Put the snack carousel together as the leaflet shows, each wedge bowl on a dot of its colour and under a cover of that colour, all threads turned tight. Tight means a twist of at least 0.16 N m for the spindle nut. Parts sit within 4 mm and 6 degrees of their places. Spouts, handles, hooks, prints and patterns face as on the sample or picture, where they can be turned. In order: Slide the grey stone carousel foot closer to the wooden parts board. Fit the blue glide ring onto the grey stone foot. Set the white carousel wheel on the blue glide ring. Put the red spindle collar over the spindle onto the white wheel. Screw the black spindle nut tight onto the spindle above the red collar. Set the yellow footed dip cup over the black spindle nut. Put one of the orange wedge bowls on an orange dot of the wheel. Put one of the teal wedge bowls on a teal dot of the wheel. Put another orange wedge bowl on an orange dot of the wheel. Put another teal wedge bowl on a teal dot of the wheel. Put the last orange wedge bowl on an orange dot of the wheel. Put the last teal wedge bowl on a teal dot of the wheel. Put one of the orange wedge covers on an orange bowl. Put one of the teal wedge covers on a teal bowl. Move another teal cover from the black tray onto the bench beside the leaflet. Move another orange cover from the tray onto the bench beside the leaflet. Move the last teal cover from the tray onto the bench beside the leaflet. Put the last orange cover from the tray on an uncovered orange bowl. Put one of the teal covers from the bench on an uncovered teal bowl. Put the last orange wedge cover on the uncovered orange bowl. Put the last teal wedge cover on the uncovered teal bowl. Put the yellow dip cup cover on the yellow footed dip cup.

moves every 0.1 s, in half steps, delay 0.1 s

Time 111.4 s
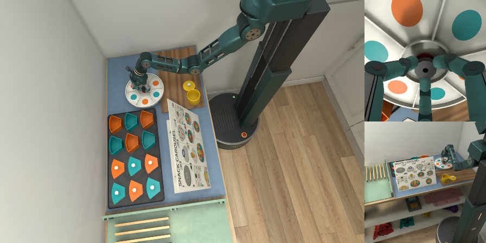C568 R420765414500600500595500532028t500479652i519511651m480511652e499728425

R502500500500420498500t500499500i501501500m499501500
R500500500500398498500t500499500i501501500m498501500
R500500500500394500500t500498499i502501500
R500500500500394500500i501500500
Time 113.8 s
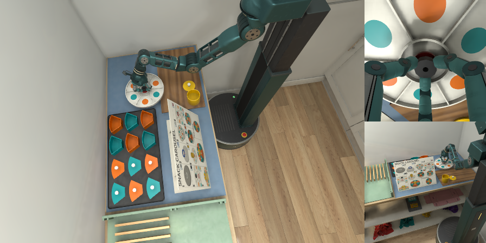C568 R421765413500600500583500556026t500479651i519511651m481511652e497726427

R500498500500544502500t500499500i500500501m500500501
R500498502502490500500i501500500m499500500
R500500502502436498500t500498500i501501500m499501500
R500502502500404498500t500498500i501501499m499501499
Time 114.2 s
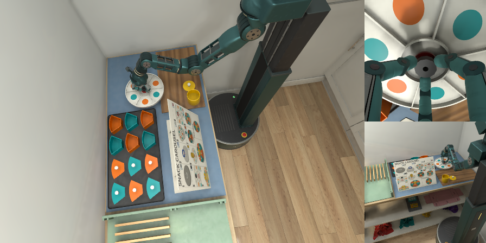C568 R420765413500600501591500542031t500477651i521512652m479512653e499728425

R500500500498394500500
R500500500498394500500t500499500
R500500500500394500500t500498501i501501501
R500500500500400500500t500502501i497498501
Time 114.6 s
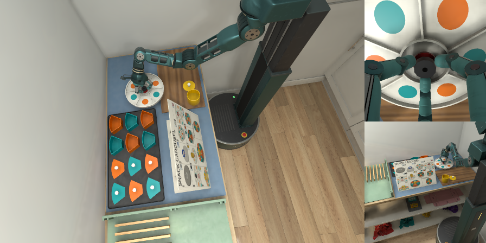C568 R420765414500600501538499592033t500475651i522513652m478512652e493721430

R500498500498412500500t500503501
R500498500498422500500t500504500i496497500m499500500
R500500500500448500500t500503499i496498498m503498499
R500500500500476500500t500511495i485492493m514492494
